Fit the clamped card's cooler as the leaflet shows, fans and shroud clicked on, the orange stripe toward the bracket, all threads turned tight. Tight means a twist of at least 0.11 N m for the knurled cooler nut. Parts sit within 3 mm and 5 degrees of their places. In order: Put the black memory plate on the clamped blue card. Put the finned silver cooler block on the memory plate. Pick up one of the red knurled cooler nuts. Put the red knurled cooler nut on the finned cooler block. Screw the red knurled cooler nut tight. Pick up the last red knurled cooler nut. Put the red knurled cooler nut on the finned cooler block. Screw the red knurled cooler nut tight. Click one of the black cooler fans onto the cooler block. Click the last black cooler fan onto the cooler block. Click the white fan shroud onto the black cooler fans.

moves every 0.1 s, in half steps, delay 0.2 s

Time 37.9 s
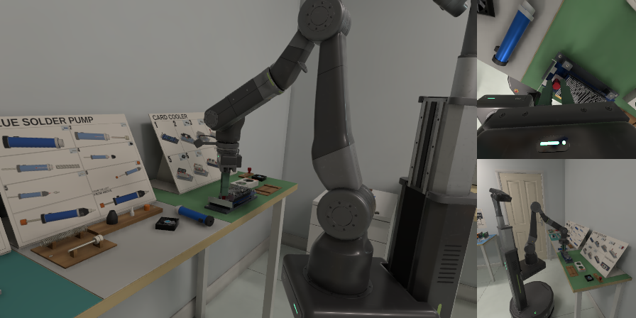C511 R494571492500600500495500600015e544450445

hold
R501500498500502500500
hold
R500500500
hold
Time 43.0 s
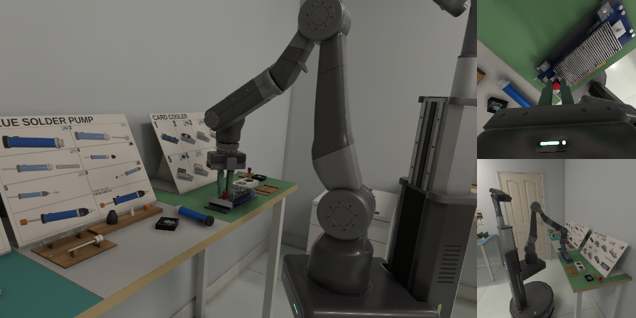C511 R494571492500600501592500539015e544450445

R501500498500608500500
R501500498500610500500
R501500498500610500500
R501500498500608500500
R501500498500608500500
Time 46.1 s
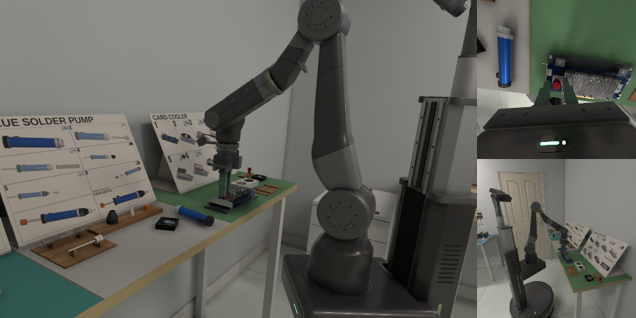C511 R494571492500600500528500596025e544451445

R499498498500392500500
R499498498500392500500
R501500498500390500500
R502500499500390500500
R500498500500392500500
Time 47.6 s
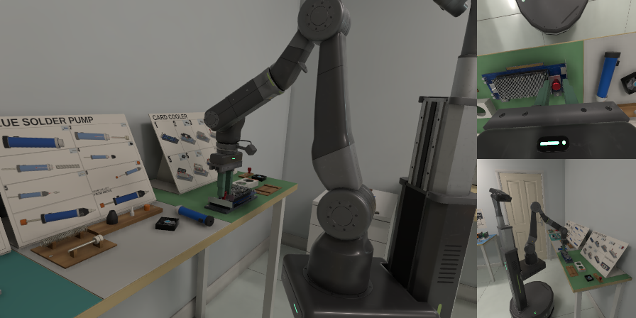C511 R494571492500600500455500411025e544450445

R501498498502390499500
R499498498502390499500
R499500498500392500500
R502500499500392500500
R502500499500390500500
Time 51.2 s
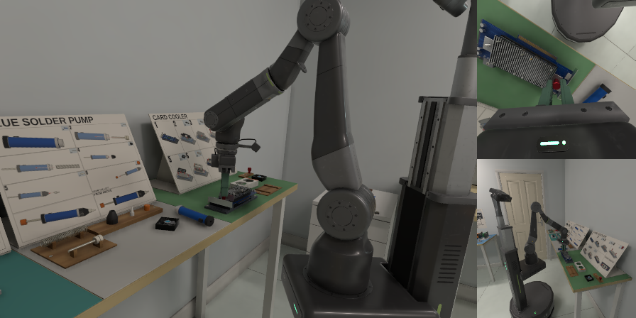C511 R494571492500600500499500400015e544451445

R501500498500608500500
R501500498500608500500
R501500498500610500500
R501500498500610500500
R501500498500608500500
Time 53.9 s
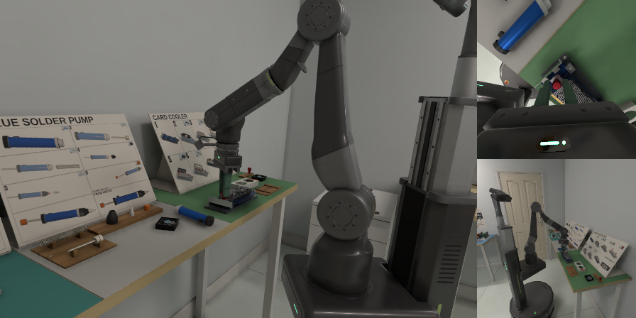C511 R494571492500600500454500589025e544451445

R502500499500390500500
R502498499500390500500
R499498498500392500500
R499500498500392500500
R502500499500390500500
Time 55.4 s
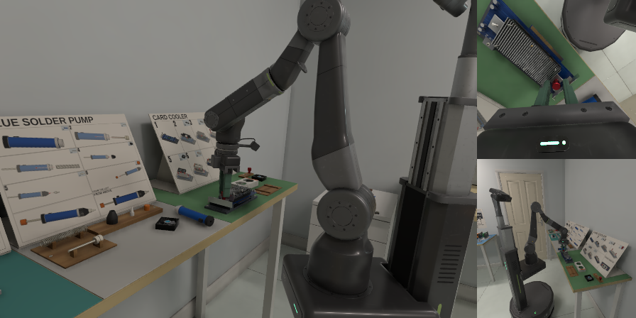C511 R494571492500600500545500411025e544451445

R500500500500392500500
R499498498501392502500
R501498498501392502500
R502498499500390500500
R500500500502390499500
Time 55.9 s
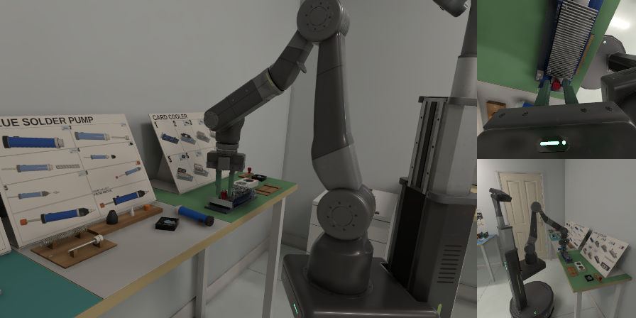C511 R494572492500600500600500494025e544451445

R499500498500400500500
R501498498500438500500
R502500499500478500500
hold
R500500500500500500475
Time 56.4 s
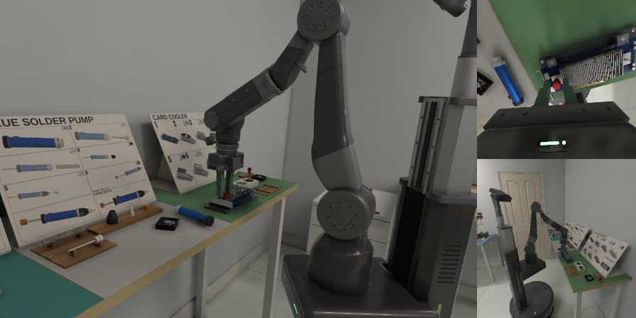C511 R494571492500600500567500574025e544451445

hold
hold
hold
R501498498500508500500
R501498498500548500500
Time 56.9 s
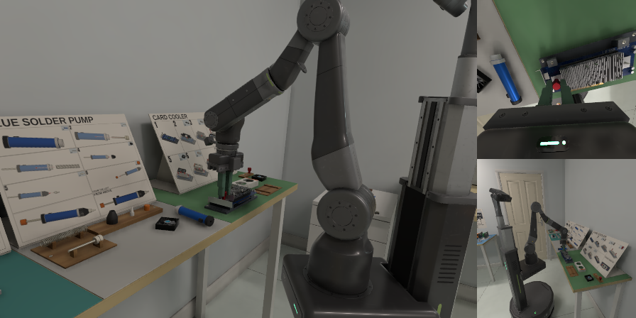C511 R494572492500600500566500575015e544451445

R501498498500588500500
R501498498500606500500
R501498498500608500500
R501498498500608500500
R502498499500610500500
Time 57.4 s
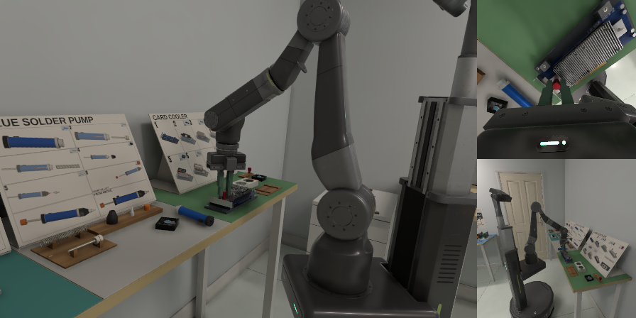C511 R494572492500600500596500529015e544451445

R502498499500610500500
R501498498502608499500
R501498498500608500500
R501498498500610500500
R501498498500610500500
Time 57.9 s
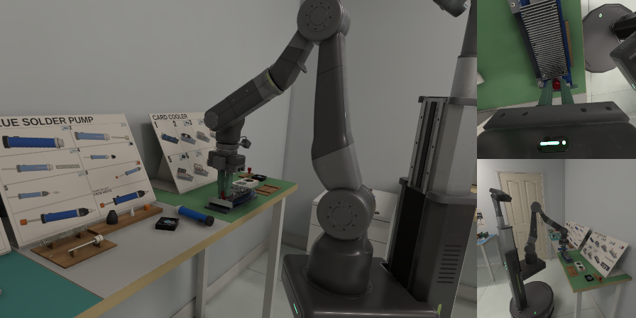C511 R494572492500600500573500432015e544451445

R501498498500608500500
R501498498500608500500
R501498498500610500500
R501498498500610500500
R501498498500608500500
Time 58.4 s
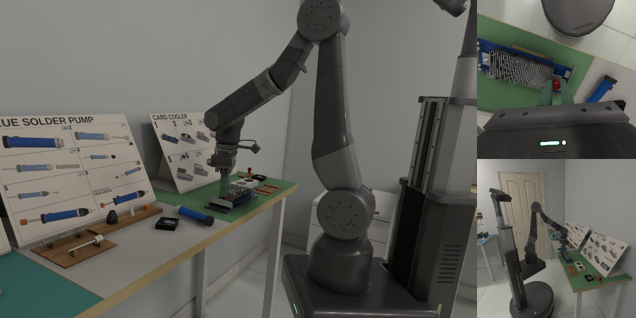C511 R494572492500600500478500402015e544451445

R501498498500608500500
R501498498500610500500
R501498498500610500500
R501498498500610500500
R501498498500608500500
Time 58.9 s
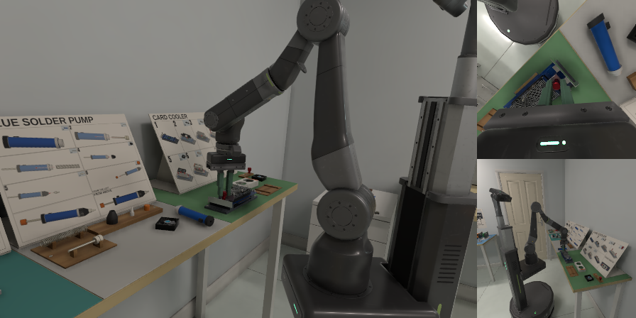C511 R494572492500600500405500470015e544451445

R501498498500608500500
R501498498500610500500
R501498498500610500500
R501498498500608500500
R501498498500608500500
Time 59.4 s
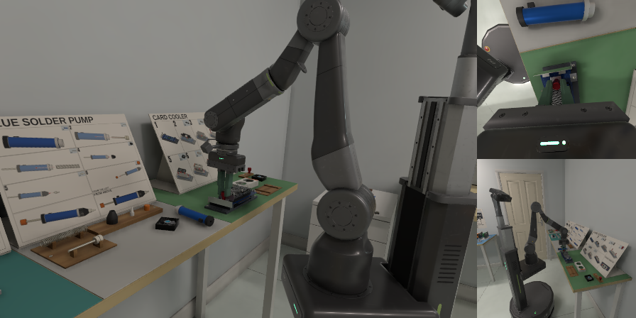C511 R494572492500600500426500567015e544451445

R501498498500610500500
R501498498500602500510
R501498498500562500500
R501498498500522500500
hold
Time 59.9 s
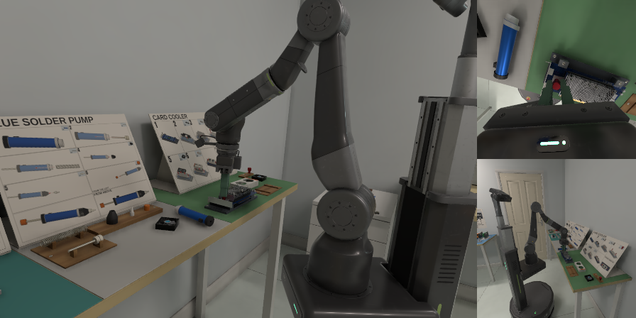C511 R494572492500600500519500598015e544451445

hold
R500500500
hold
hold
hold
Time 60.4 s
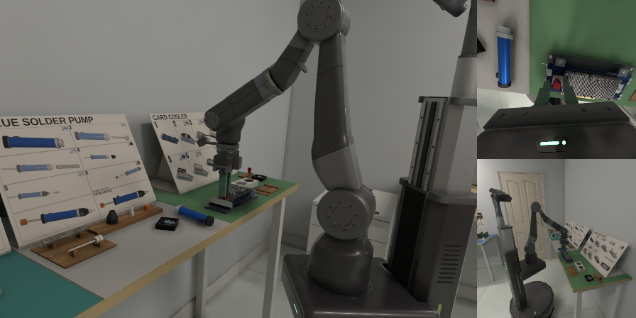C511 R494572492500600500528500596025e544451445

R501498498500454500500
R501498498500408500500
R500500500500392500500
R500500500500392500500
R502500499500392500500
R501498498500392500500
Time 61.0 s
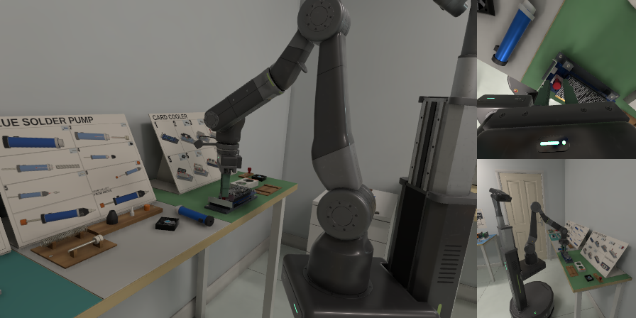C511 R494572492500600500474500596025e544451445

R499498498500392500500
R500498500500392500500
R502500499500392500500
R502500499500392500500
R499500498500392500500
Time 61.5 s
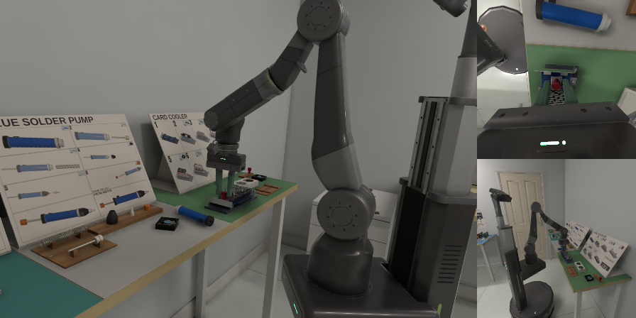C511 R494572492500600500407500536025e544451445

R499498498500392500500
R502498499500392500500
R502500499500392500500
R501500498500392500500
R499500498500392500500
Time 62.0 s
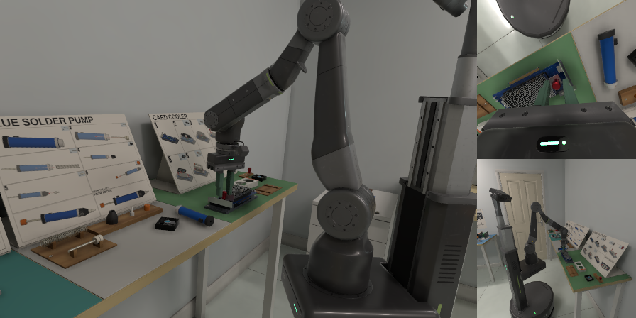C511 R494572492500600500428500431025e544451445

R500498500500392500500
R500498500500392500500
R502498499500392500500
R501500498500392500500
R501500498500392500500
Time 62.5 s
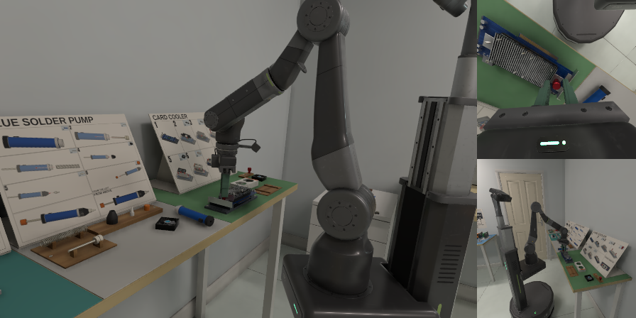C511 R494572492500600500523500403025e544451445

R499500498500392500500
R500498500500392500500
R500498500501392502500
R502500499501392502500
R501500498500400500500
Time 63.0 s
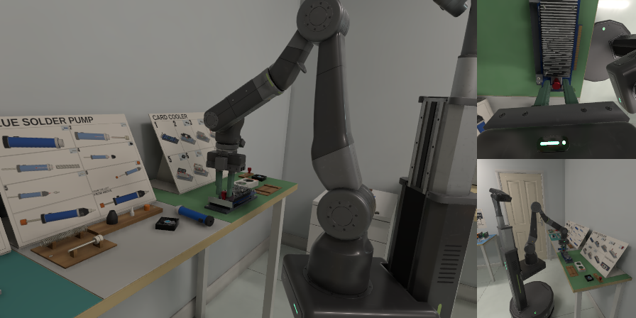C511 R494572492501600500595499470025e544451445

R501498498500438500500
R500498500500478500500
hold
R500500500500500500475
R501500498
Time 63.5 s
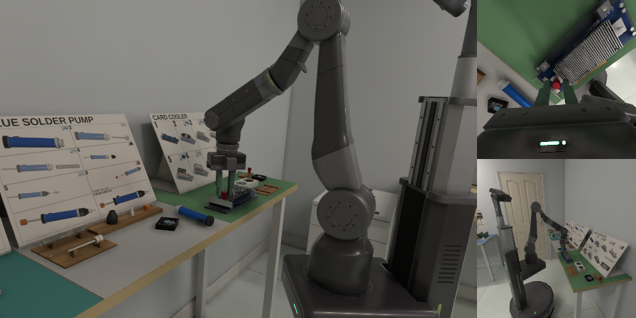C511 R494571492500600500592500538025e544451445

hold
hold
hold
hold
R500498500500508500500
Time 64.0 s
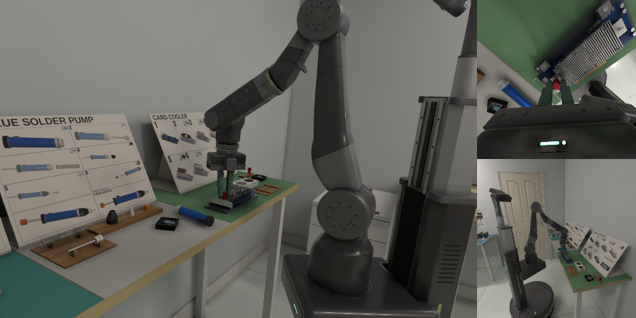C511 R494572492500600500592500538015e544451445

R500498500500546500500
R500498500500588500500
R502498499502604499500
R502498499502608499500
R502498499500608500500
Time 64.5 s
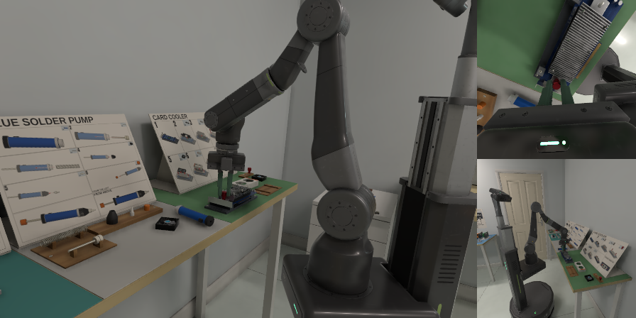C511 R494572492500600500600500494015e544451445

R502498499500608500500
R502498499500608500500
R502498499500608500500
R502498499500608500500
R502498499500608500500
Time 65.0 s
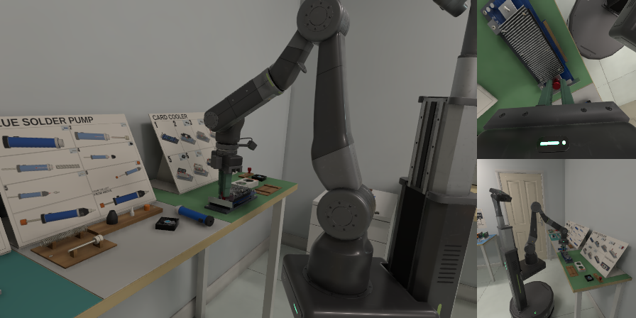C511 R493572492500600500546500411015e544451445

R502498499500608500500
R501498498500608500500
R501498498500608500500
R501498498500608500500
R501498498500608500500
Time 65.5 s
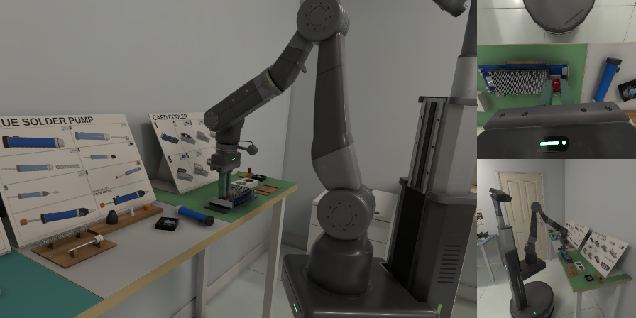C511 R493572492500600500447500415015e544451445

R501498498500610500500
R501498498500610500500
R502498499500608500500
R502498499500608500500
R502498499500610500500
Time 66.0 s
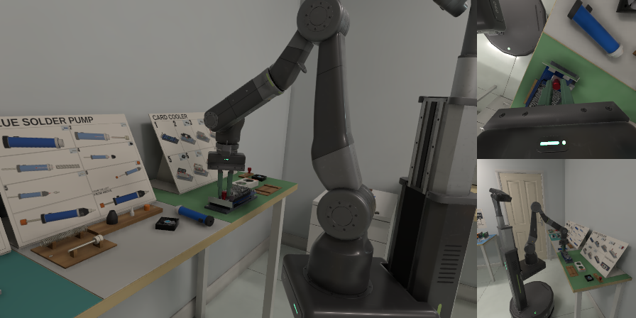C511 R494572492500600500400500492015e544451445

R502498499500610500500
R501498498500610500500
R501500498500610500500
R501500498500610500500
R501500498500608500500
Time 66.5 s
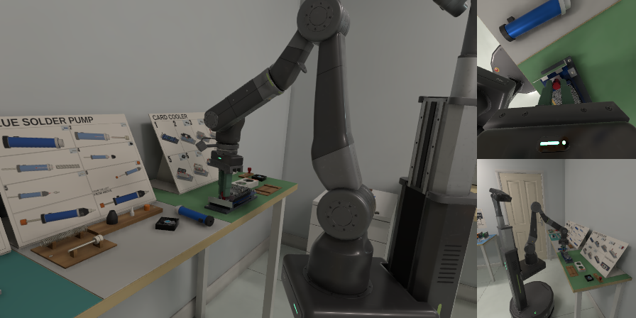C511 R494572492500600500442500581015e544451445

R501498498500602500510
R501498498500564500500
R501500498500522500500
hold
R500498500
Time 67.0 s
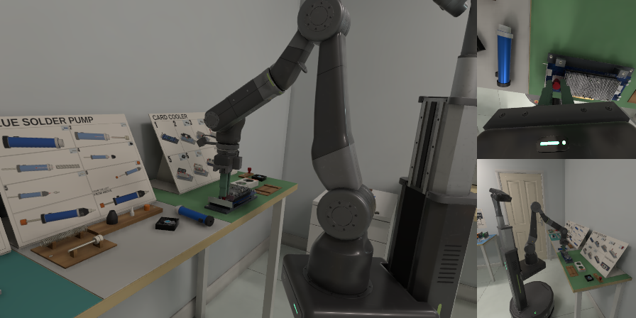C511 R494572492500600500527500596023e544451445

R500498500
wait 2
R501478504500496500500
R504458515500488500506
R512460549500462500500
R520472584500434500500
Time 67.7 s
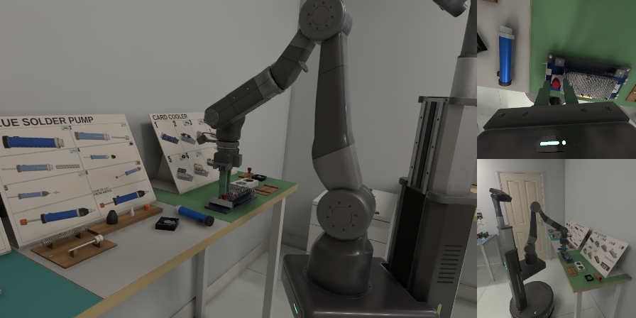C511 R494570492500600500527500596025e545450445

R523486602500420500500
R526496605502416499500
R525498607502414499500
R525498607502414499500
R524500605502416499500
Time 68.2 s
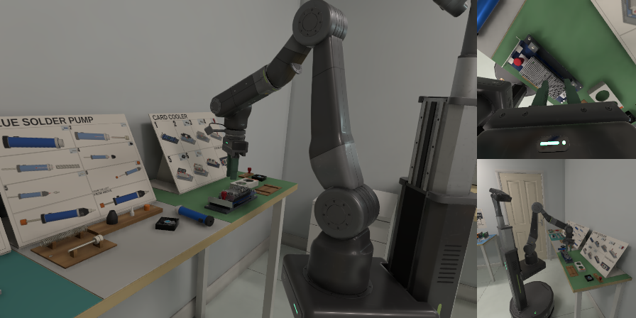C511 R499563517499600500461500592031e544452453

R526500605502416499500
R524500605502414499500
R524500605500414500500
R524498605500416500500
R526498605502416499500
